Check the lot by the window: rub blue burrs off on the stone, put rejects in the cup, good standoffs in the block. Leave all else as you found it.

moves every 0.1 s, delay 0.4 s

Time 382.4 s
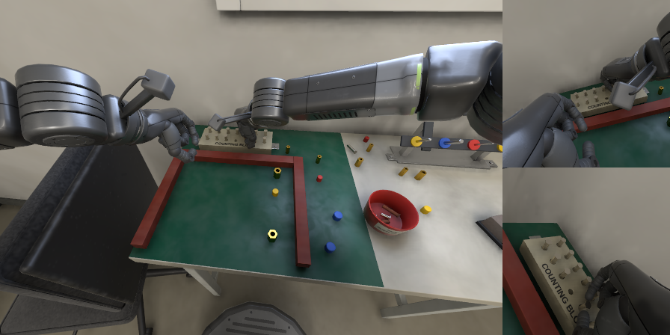C549 R496594359499599511462489592009t518529607i518562608m507544566r490541558l478540553e574523297 L471573326539592503507500400007t518468606i518437608m506456574r490460566l478461559e381524271

R542477485499510500500r500500502l500500502e531482482
R554481481498513500500r500500502e538482477 L502499499t500503500i500497500
R561483479498515500500r500500502e541484473 L508500501500501501500i499497500
R563486478498515500500r500500502e541488471 L517503504500504502500
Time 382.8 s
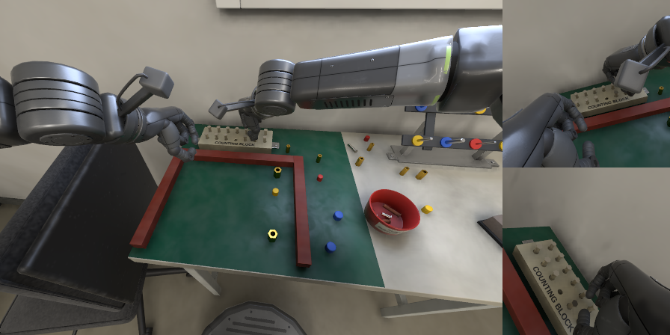C549 R500586357499599511465490593007t518531606i518563608m507544573r490540562l479539558e577521295 L471573326539592503507500400007t518468606i518437608m506456574r490460566l478461559e381524270

R563486479498515500500e541492469 L531505509500507504500
R563486479498516500500e539494467 L542507512500510505500t500501500
R564486478497516500500e538496464 L553511515501513506500
R563485478497515500500e536500463 L559512516501514506500
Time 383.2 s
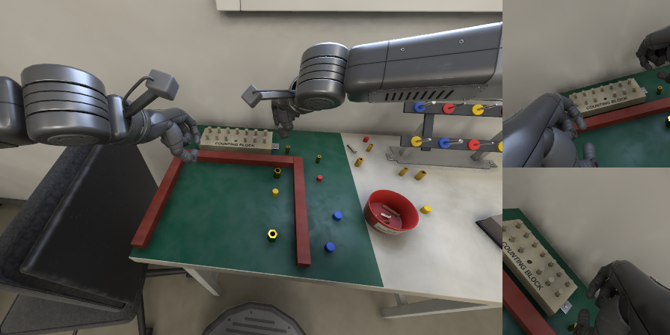C549 R522579351500600509483491598007t518531606i518563608m507544574r490540565l479539559e592514287 L473574327538593502506500400010t518471606i518435608m506456574r490460566l478461559e382523272

R563485478498515500500e535503461 L562512516501515506500
R563485478498516500500e533506460 L562512517502515506500
R563485477498516500500e531509459 L561512517503515506500
R561486478498515500500e530518462 L561512517503515506500
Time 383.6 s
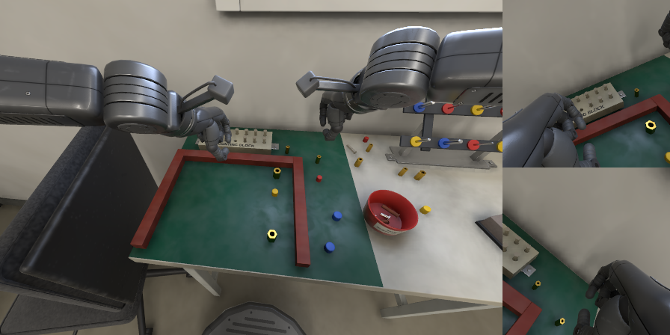C549 R547574343501600506504494600007t518531606i518563608m507544574r490540566l479539559e608512273 L491578333531595497490500400012t518472606i517434608m506456574r490460566l478461559e396517285

R562485478498515500500e528524464 L561511518503515506500
R561486478498515501500e524524465 L561512518503515506500
R557486480498515501500e519523470 L561512518504515505500
R549487482499513500500e514521476 L561511517504515505500
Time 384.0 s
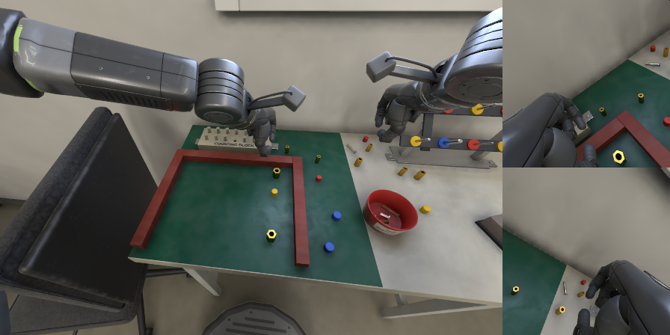C549 R572568334501600503526496597007t518531606i518563608m507544574r490540566l479539559e622514256 L515584340521598493469500405012t518472606i517434608m506456574r490460566l478461559e420514300

R536490487499510500500e509516484 L560512518504515505500
R524493491499506500500 L559511518505515505500e560541503
R511496495499503499500 L555510517505514504500e556553500
R503497498 L547509515505512503500e553551494
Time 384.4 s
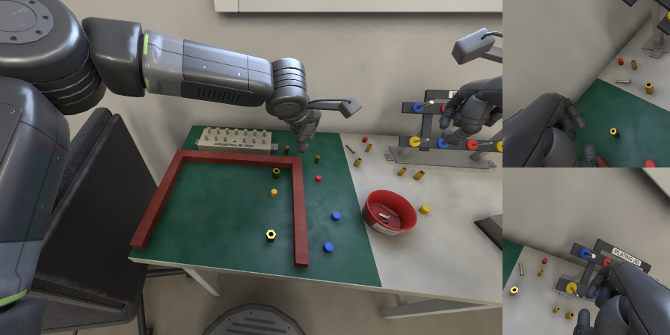C549 R597563326500600501545499589007t518531606i518563608m507544574r490540566l479539559e633524242 L540589348510599493450499414012t518472606i517434608m506456574r490460566l478461559e445520308

L533507512504509502500e543537489
L521504507503506501500e533525489
L508501504
L501500501
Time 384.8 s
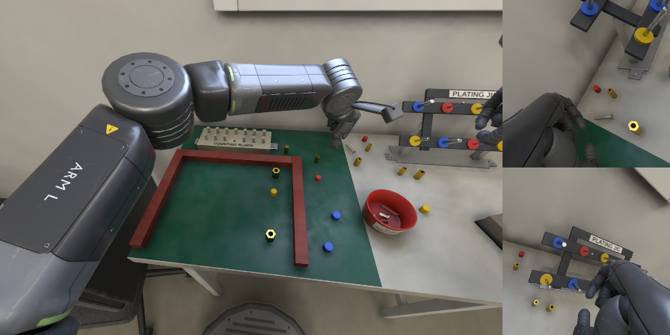C549 R605561323500600500552500585007t518531606i518563608m507544574r490540566l479539559e635529236 L563594355502600497433499426012t518472606i517434608m506456574r490460566l478461559e469535310

L498499501501500500500
hold
hold
hold
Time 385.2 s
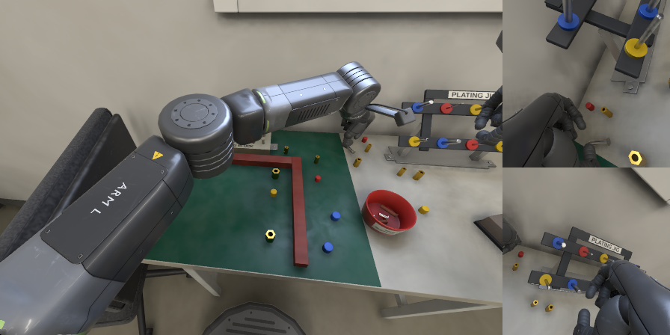C549 R605561323500600500552500585007t518531606i518563608m507544574r490540566l479539559e635528237 L571596358500600500428500431012t518472606i517434608m506456574r490460566l478461559e482547307

hold
R497498499 L497497499
hold
hold
hold
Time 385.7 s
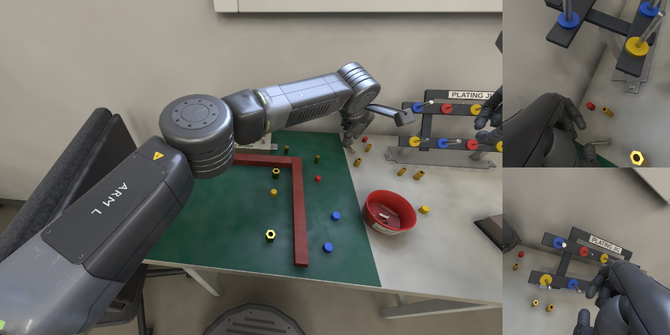C549 R605561323500600500552500585007t518531606i518563608m507544574r490540566l479539559e635528237 L571597358500600500428500431012t518472606i517434608m506456574r490460566l478461559e482547306

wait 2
Le504490498
Le506482496
L499498499e507479494
Le508483494
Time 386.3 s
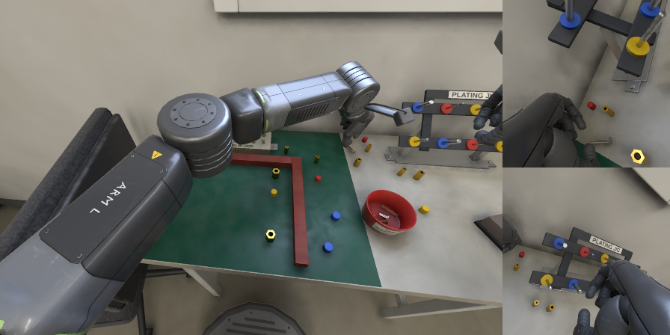C549 R605561323500600500552500585007t518531606i518563608m507544574r490540566l479539559e635528237 L571596358500600500428500431012t518472606i517434608m506456574r490460566l478461559e482547307

Le508486494
Le508487493
Le510488493
Le510487491
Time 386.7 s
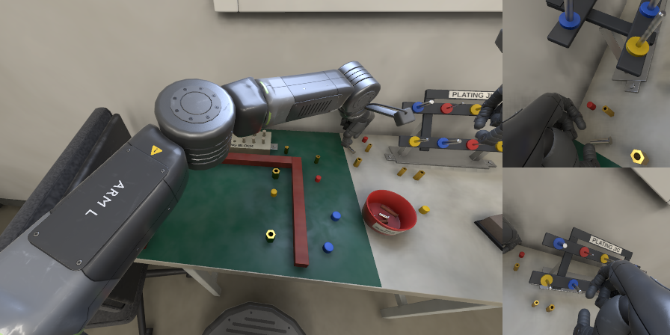C549 R605561323500600500552500585007t518531606i518563608m507544574r490540566l479539559e635528237 L571596358500600500428500431012t518472606i517434608m506456574r490460566l478461559e483540305

hold
hold
hold
hold
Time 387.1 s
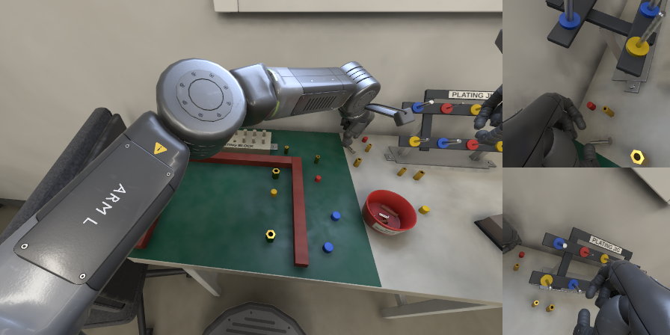C549 R605561323500600500552500585007t518531606i518563608m507544574r490540566l479539559e635528237 L571596358500600500428500431012t518472606i517434608m506456574r490460566l478461559e486534303

hold
hold
hold
hold
L498503499
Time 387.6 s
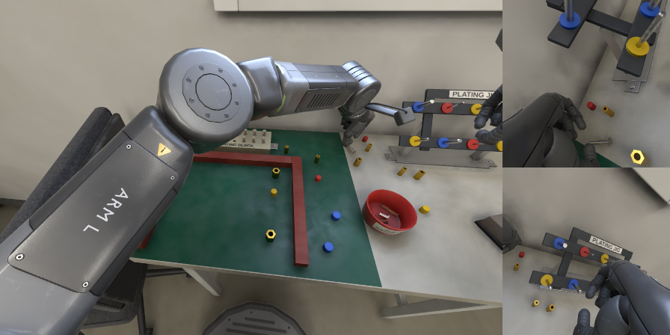C549 R605561323500600500552500585007t518531606i518563608m507544574r490540566l479539559e635528237 L571596358500600500428500431012t518472606i517434608m506456574r490460566l478461559e487532301

L498508499
L499513499
L499514499t500497500i501503500e501515504
L499512499t500495500i501505500
L498507499i501505500
L499502499i500505500
Li500505500
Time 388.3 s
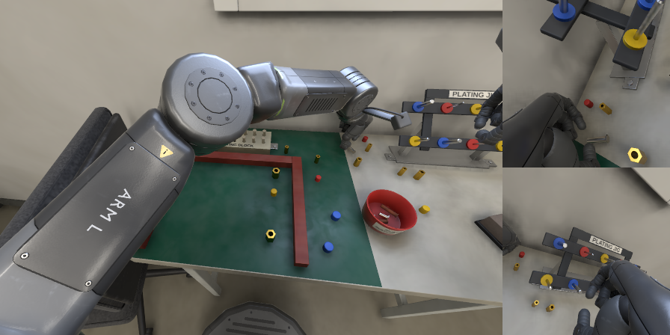C549 R605561323500600500552500585007t518531606i518563608m507544574r490540566l479539559e635528237 L571599358500600500428500431012t518472606i517434608m506456574r490460566l478461559e487533302

Lt499498500i500505500
Lt500497500i501505500
Lt500497500i501505500
Lt500502500i500502500
